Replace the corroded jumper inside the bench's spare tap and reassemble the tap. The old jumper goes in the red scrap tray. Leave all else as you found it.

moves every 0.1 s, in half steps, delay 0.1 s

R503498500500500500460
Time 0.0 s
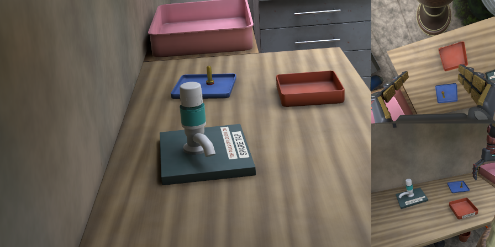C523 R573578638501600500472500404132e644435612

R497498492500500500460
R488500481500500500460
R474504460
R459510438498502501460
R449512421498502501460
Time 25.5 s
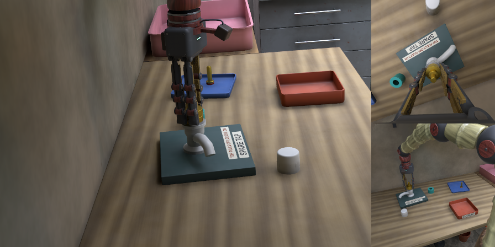C523 R493613533500600500461500408038e584498564

R506490501500382500500
R506490501500382500500
R506490501501382502500
R506490501501382502500
R507490502501382502500
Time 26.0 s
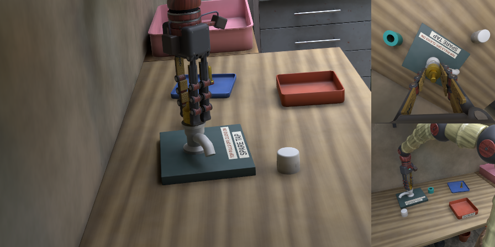C523 R493613532500600499568500426038e584497564

R507490502504382502500
R507490502502382503500
R507490502502382503500
R507490502502382503500
R507490502502382503500
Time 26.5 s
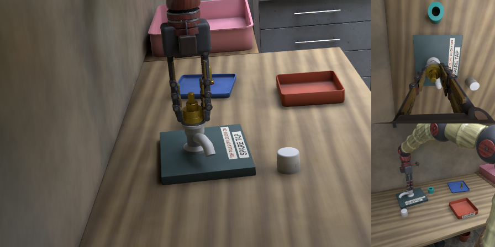C523 R493613532500600499599500511038e584497564

R507490502501382502500
R507490502501382502500
R507488502500382503500
R507488502501382502500
R507488502501390502511
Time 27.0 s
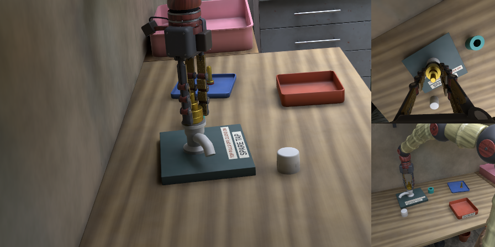C523 R493613532500600500531500595038e584497564

R505488504500430500500
R505488504500472500500
hold
R504490502
hold
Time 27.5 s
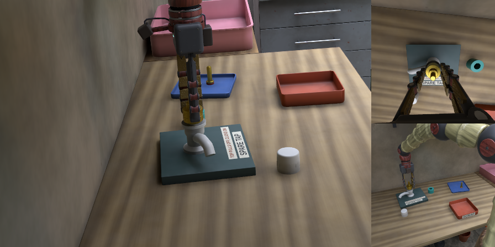C523 R493611533500600500489500599047e585496564

R500502500500508500500
R503498500500546500500
R504496502500588500500
R504494502497612500500
R504494502497618500500
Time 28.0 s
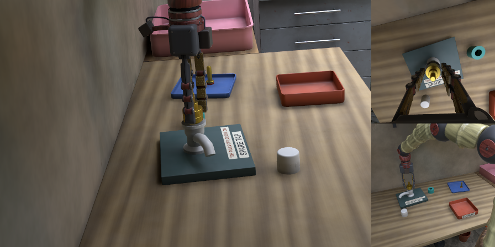C523 R493612532500600500530500595049e584497564

R504496502499618498500
R504496502499618498500
R503496500500618500500
R504496502500618500500
R504496502499618498500
